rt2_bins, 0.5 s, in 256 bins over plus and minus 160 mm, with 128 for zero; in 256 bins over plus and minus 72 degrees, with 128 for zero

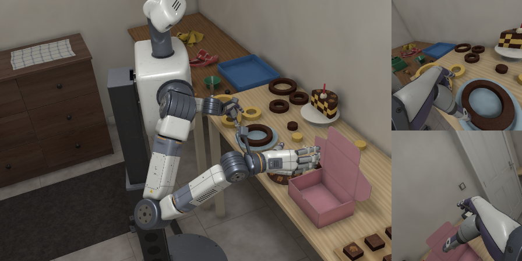R 413 -391 413, 70 66 -28, 71 -67 20, 96, tips 15 -12 123, 21 106 124, 4 106 125, -13 107 122, -28 104 102. L 365 257 90, 48 -4 -88, -34 -93 -15, 72, tips 15 12 123, 15 -106 124, 7 -44 74, -10 -40 66, -21 -39 60. Base. Camera 37 -1410 1271, 6 81 -59, 99 -13 -9

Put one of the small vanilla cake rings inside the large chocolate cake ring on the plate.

0 128 128 128 128 128 128 0 128 128 128 128 128 128 128 128 128 128 128 128 128 128 128 103 199 109 117 131 135 66 128 128 128 128 128 128 128 128 128 128 128 128 128 128 128 128 128 128
